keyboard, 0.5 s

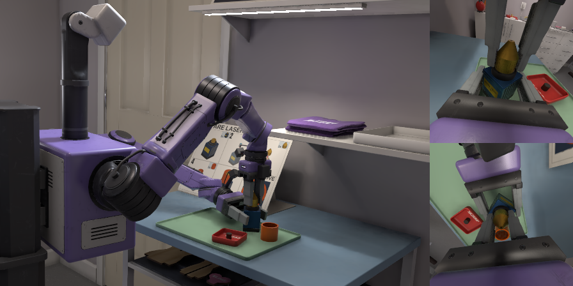R 134 403 1423, 0 100 -1, 76 0 65, 31. L 139 452 1417, 66 20 -73, -74 0 -67, 70. Base. Camera 499, 1 16 99, 100 -5 0

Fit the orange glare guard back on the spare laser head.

R> z37 L> x10
